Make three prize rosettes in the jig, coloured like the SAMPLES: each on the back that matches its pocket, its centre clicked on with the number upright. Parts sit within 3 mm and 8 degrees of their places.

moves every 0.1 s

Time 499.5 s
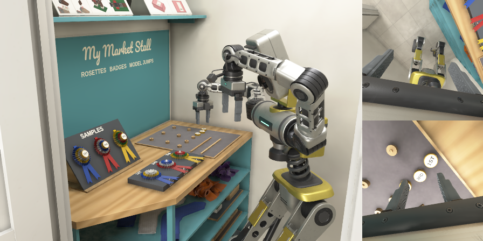C516 R531651770500600499585500552056e599600745 L543586569500600501477499597110e592549519

R506509520
R503510510
R501506504
hold
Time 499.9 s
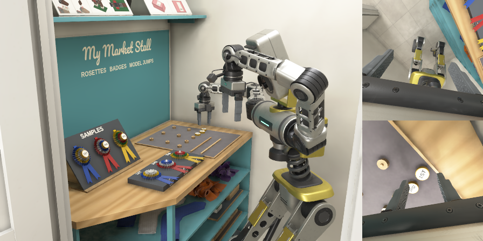C516 R533654776500600500585500552056e598600745 L543586569500600501477499597110e592549519

hold
R499509500500500500489
R499518500
R500520500e498505501
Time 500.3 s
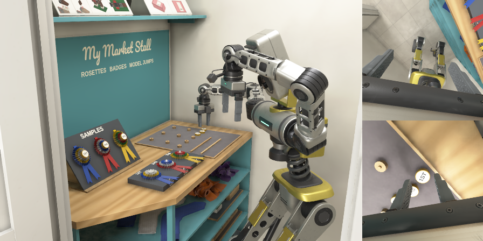C516 R533658776500600500585500552045e598601745 L543586569500600501477499597110e592549519

R500516500e501507500
R500509500e500502500
Re500499500
hold
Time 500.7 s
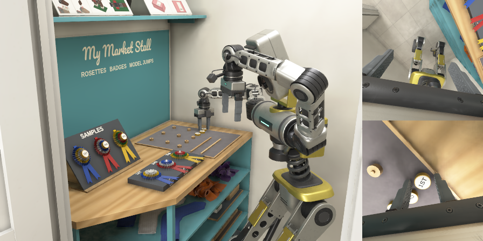C516 R533663776500600500585500552045e598602745 L543586569500600501477499597110e592549519

hold
hold
hold
R500500500500500500460
R500500500500500500460
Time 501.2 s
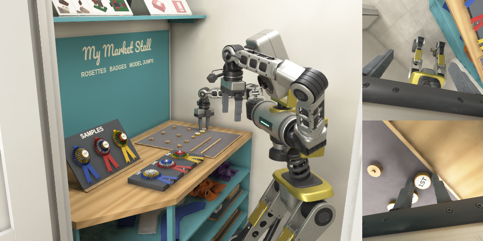C516 R533663776500600500585500552031e598602745 L543586569500600501477499597110e592549519

R500500500500500500463
hold
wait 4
R500491500
R499481499500501500500
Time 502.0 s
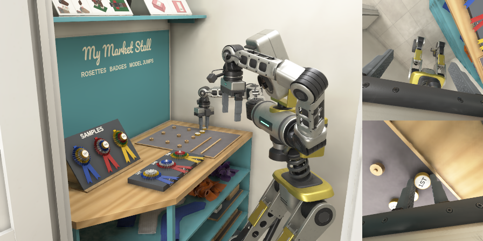C516 R533660776500600500585500552031e598602745 L543586569500600501477499597110e592549519

R498471492500502500500
R494466483500502500500
R488473469500503500500e496500501
R483485457500503499500
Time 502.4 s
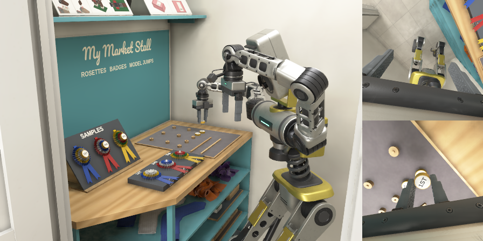C516 R529648766500600500588500548031e598600745 L543586569500600501477499597110e592549519

R481493452500502500500
R482498450499502500500
R481499449499503500500
R481500450500503500500e480506502
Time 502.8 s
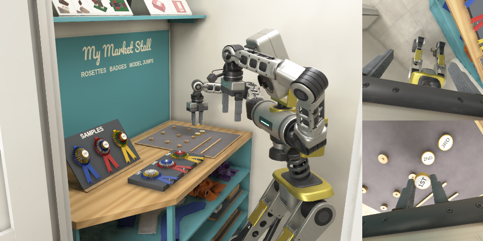C516 R520646743500600501589500545031e593600746 L543586569500600501477499597110e592548519

R481500450500503500500
R481499450499503500500
R481499450499502500500
R481500450499502500500
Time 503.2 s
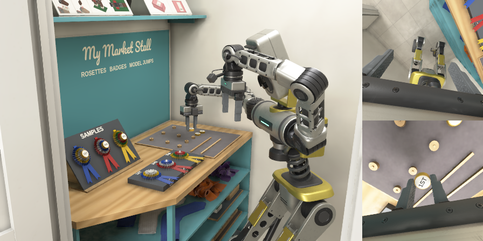C516 R512646721500600500591500542031e581602746 L543586569500600501477499597110e592549519

R481500450500503500500
R481500450500503500500
R481499450499503500500
R481499450499503500500
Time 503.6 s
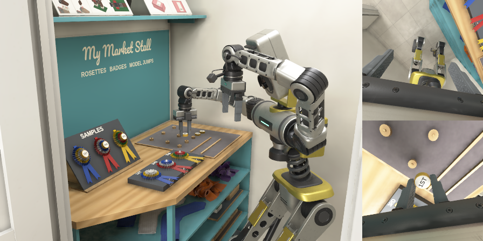C516 R503646699500600500593500538031e562605742 L543586569500600500477499597110e592549519

R481500450500503500500
R481500450500502500500
R481499450500502500500
R481499450500503501500e460501470
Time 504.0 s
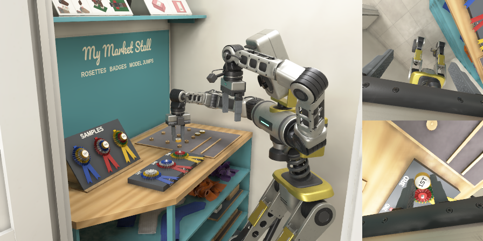C516 R495646676501600500594499534031e542608731 L543586569500600500477500597110e592549519

R481500450500503501500
R481499450499502500500
R481499450499502500500
R481500450500503501500
